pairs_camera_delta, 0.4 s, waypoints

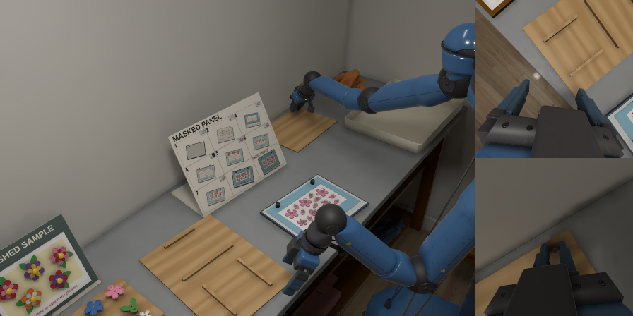R 262 -228 2135, -21 41 89, 89 -30 35, 22. L 136 308 1243, -38 73 57, 8 -59 80, 94. Base. Camera 1107, -4 -81 -59

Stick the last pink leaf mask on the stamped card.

R: position x=+0 y=+0 z=+0 grip=-22 | L: position x=+0 y=+0 z=+0 | base forward=+0 left=+0 turn_left=+0.0
